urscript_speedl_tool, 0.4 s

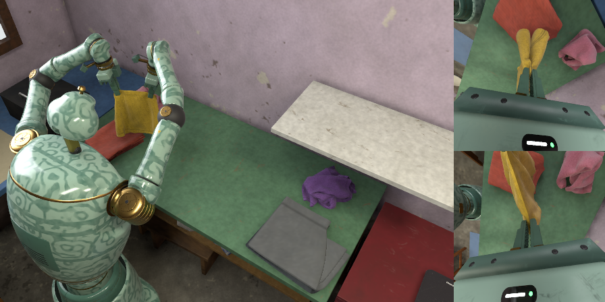R -306 1027 1307, -27 96 5, 14 -1 99, 6. L -443 1026 1322, 18 98 -3, 13 1 99, 4. Base. Camera 1296, 0 72 69, 100 0 0

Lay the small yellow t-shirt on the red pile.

speedl(in_tool([0.028, 0.021, 0.006, -0.08, 0.00, 0.28]), a=5) # right
rq_move(239) # right
speedl(in_tool([0.017, 0.058, -0.004, 0.04, 0.00, 0.28]), a=5) # left
rq_move(255) # left
set_base([0.000, 0.000, 0.000])
